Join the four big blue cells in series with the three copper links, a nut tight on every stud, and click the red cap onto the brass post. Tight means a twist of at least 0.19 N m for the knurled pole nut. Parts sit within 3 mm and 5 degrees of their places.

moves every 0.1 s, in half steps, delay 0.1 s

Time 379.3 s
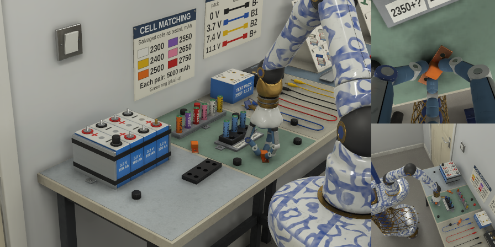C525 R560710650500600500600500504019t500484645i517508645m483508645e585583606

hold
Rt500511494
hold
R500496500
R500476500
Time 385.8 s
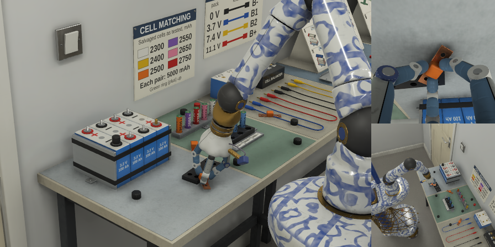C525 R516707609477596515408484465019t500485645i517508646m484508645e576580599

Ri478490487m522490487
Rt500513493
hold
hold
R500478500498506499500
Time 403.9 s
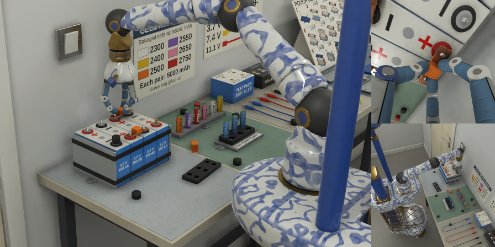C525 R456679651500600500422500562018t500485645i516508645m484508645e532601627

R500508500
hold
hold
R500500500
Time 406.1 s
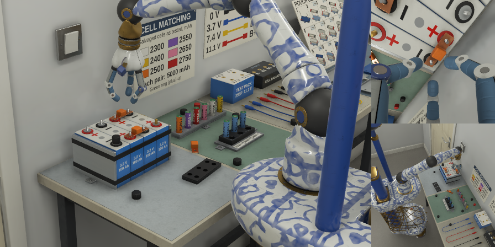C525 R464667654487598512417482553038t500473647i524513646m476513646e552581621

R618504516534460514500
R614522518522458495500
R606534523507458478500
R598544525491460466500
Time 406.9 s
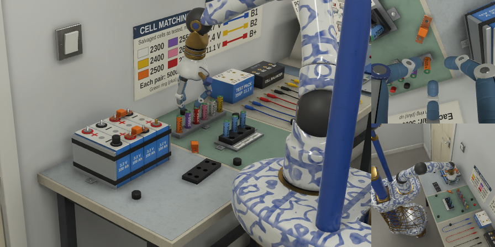C525 R505679662492599509400492500039t500473647i524513646m476513646e576581626

R512562503491492492500
R504550500
R500538500
R500526500
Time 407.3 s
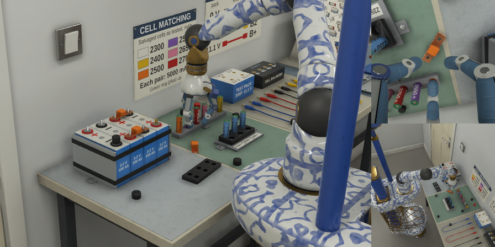C525 R509693663500600500400500492039t500473647i524513646m476513646e574590635

hold
hold
hold
R500500500
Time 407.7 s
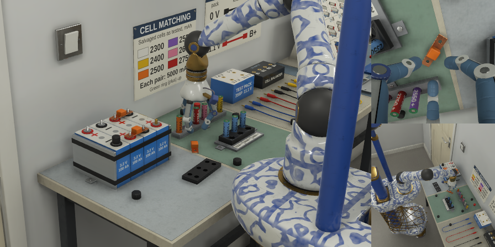C525 R509696663500600500400500493039t500473647i524513646m476513646e573591636

R501508498t500501500
R505524496502500501500t500505498i494497498m506497498
R506538494503500502500t500501500i500501500m500501500
R505544496503500502500t500505498i494497498m506497498
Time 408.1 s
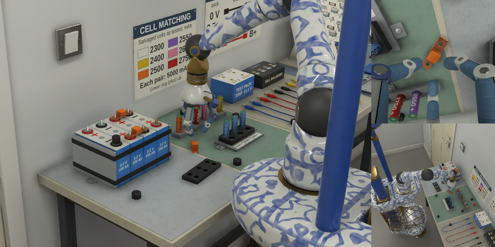C525 R510701662499600501400499493033t500476646i521512645m479512645e573592637

R501544498t500499501i501501501m499501501
R500540500502500501500t500502500i498499500m502498500e496522514
R500530500t500498501i502501501m498501501
hold
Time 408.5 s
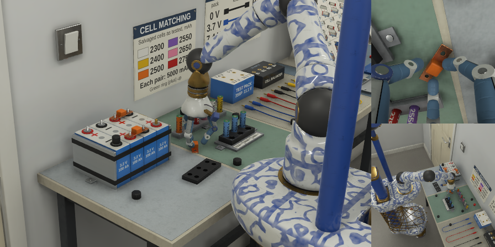C525 R510710662499600502400499492031t500476646i520512646m480512646e571597639

R500502500i502501501
Rt500501500i501500501m500500501
Rt500507500i496498501m505497500
Rt500511500i491495501m510494500
Rt500510500m510494500
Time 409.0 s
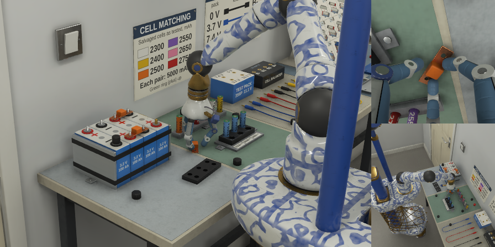C525 R510710662498600502400499492027t500479646i519511646m481511647e571597639

Rt500501499i497499498m504498498
Rt500506495i490495493m512494492
Rt500513491i481490487m520490486
Rt500515492i479489487m522489486
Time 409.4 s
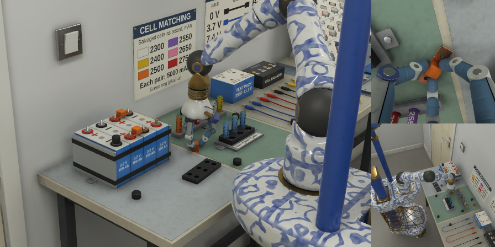C525 R510710662498600502400499492020t500484646i517509646m483509646e571597639

Ri479490488
Rt500513493
hold
Ri479491488
hold
R500498500
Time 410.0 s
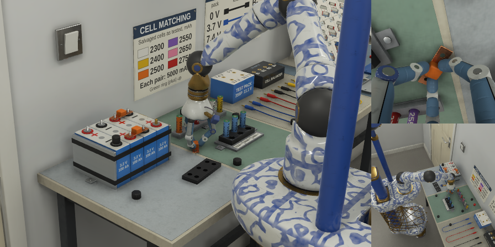C525 R510710662499600502400499492017t500485644i516508645m484508645e571597639

R500480500
R500456500
R501428498502502501500
R498404499503504502500
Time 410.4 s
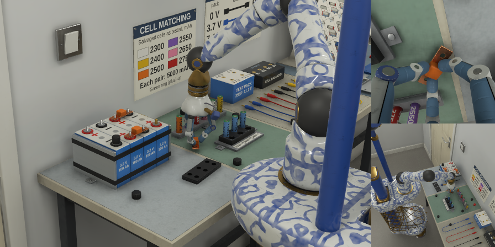C525 R510704662498600503400499493017t500485644i516508645m484508645e573591636

R492390495511508509500e529434447
R481384488520516520500e530422427
R466388478530522531500
R447400468534524540500
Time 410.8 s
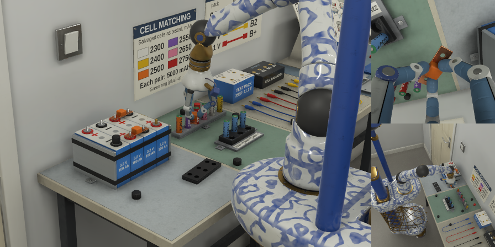C525 R508683661491599512400491499017t500485644i516508645m484508645e578580626

R426420460528526546500
R410442455516526549500
R398464451501524543500
R391480452487524532500i479491488m522491487
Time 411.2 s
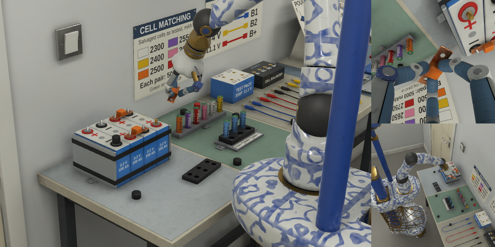C525 R489663653463585537412455515017t500485644i516508645m484508645e571563600

R387490454473526513500e448526545
R384496454461526494500e436554582
R385502457456524476500e402578590
R386508456457524463500e365600573
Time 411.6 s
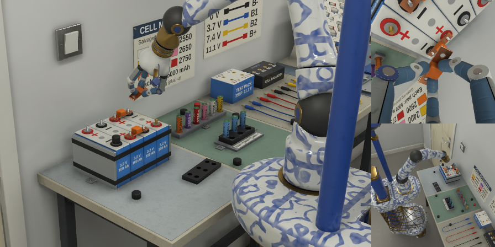C525 R468661644463589528420454538017t500486644i516508645m484508645e561569608

R397518458464522460500
R411526462473518464500
R436534471484512473500
R455540481492508483500
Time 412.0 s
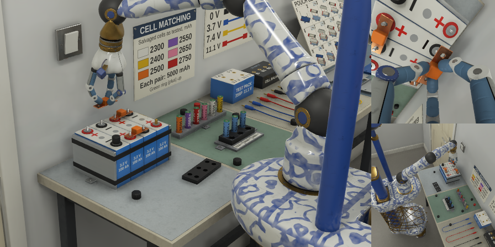C525 R444666632495600503420494560017t500486644i516508645m484508645e525596617

R477536492
R491530499
R500516500502500501500
R500506500i478492487m522491487
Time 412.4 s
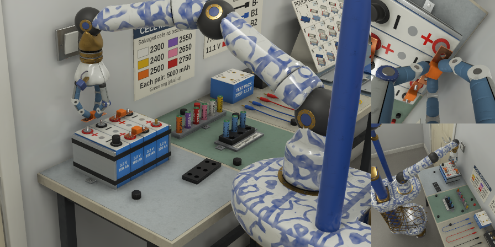C525 R440673631500600501422500562017t500486644i516508645m484508645e519602615

hold
hold
hold
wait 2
R502502501
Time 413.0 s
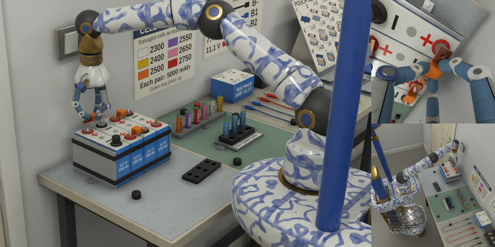C525 R440674631500600501422499562017t500486644i516508645m484508645e519602616

R502506501
R502506501
R502506501500502500500
R500506500
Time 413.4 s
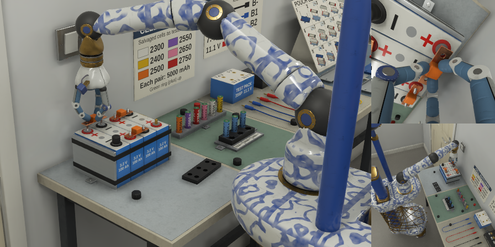C525 R440676631500600501422499562017t500486644i516508645m484508645e520603616

R500508500
R500508500
R502508501
R500510500
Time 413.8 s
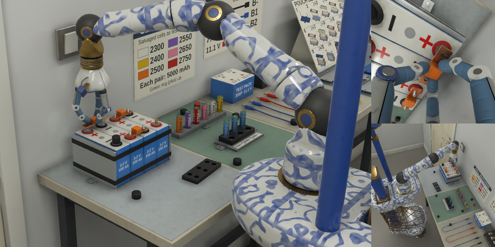C525 R440677631500600501422499563017t500486644i516508645m484508645e519603616

R500510500
R500508500
R500506500
R500508500t500511494m523492487
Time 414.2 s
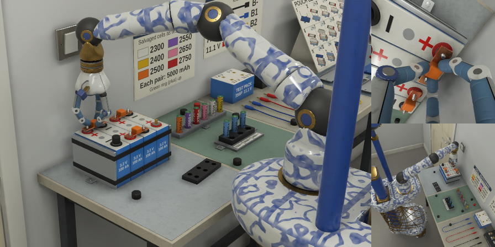C525 R440680631500600501422499563017t500486644i516508645m484508645e519604616

R500506500
Rt500510495i479493488m521493488
hold
R500502500t500512494i477492487m522492487
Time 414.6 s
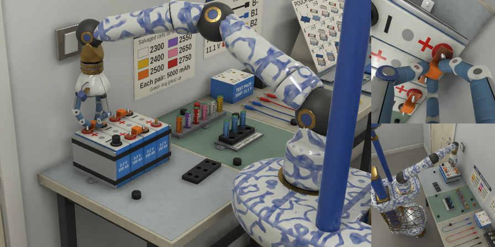C525 R440680631500600501422499563017t500485644i516508645m484508645e519604616

hold
Rt500507496i486495493m514495493
Rt500501499i497499499m503499499
Rt500499500i501500500m499500500
Rt500499500i501501500m499501500
Rt500498500i501501500m499501500
Rt500498500i502502500m498502500
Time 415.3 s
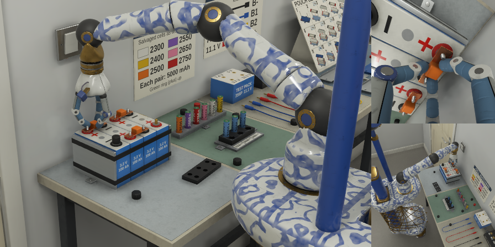C525 R440680631500600501422499563022t500483645i518509645m482509645e519604616

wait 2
R502494501t500495500i505504501m495503501
R502472501t500493501i507505502m494505502
R504446493502494504500t500493502i505504502
R518426476507478514500i502501501m498502501e554432501
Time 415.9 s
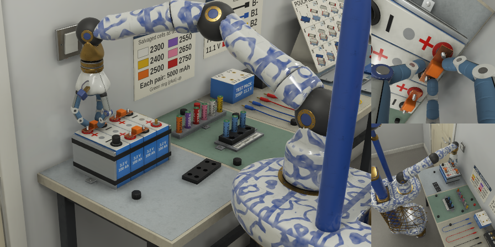C525 R440676631500600502422499562035t500476645i523513646m477513646e521601616

R534422458514460526500t500497501
R550438440522444536500
R561460423527432536500
R568480415529424526500e611414460
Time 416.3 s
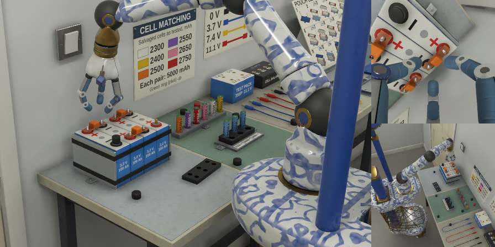C525 R446663623481598510410479538039t500473647i524514646m476514647e537583615

R568496415529420514500e586442465
R564512418525416497500
R560528422520416480500
R549548434513420465500
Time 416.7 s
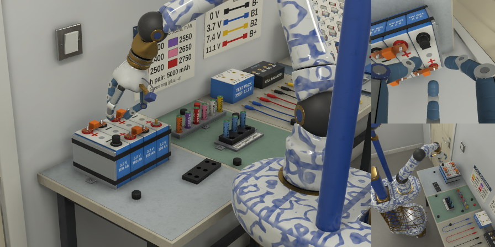C525 R461662605463592513409466477039t500473647i524513646m476514647e556569607

R539568447506424457500
R526586460501428453500
R517596470498438458500e413588558
R509596482497456472500e428580542
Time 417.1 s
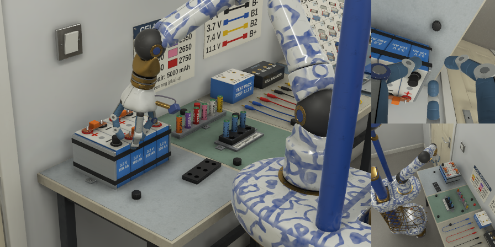C525 R470676593486599503431493428039t500473647i524513646m476514647e548578616

R505586492498474485500e447560523
R503570495499488494500
R501556498
R502540501
